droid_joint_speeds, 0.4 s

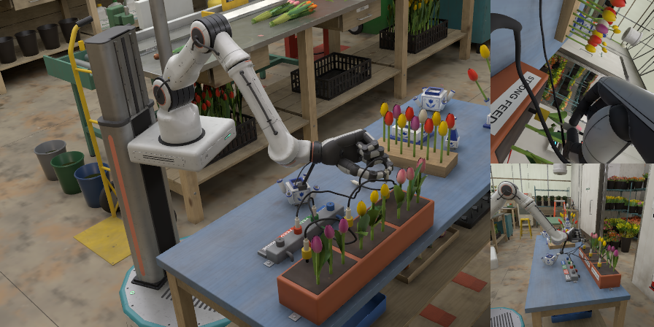R joints 23 42 100 -34 -67 -33, 846 -170 180, 93 -31 -18, 33 94 5, 0, tips 22 53 155, 26 78 158, 9 65 86, -15 62 77, -32 61 70. Torso joints 517. Base. Camera 1178 -1551 997, -43 77 -47, 89 44 -11

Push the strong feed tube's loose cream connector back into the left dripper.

[0.00, 0.00, 0.00, 0.00, 0.00, 0.00, 1.00, -0.002, -0.006, 0.004, -0.002, 0.006, 0.004, 0.000, -0.003, 0.003, 0.001, -0.001, 0.003, 0.000, -0.002, 0.002, 0.000, 0.000, 0.000, 0.000]
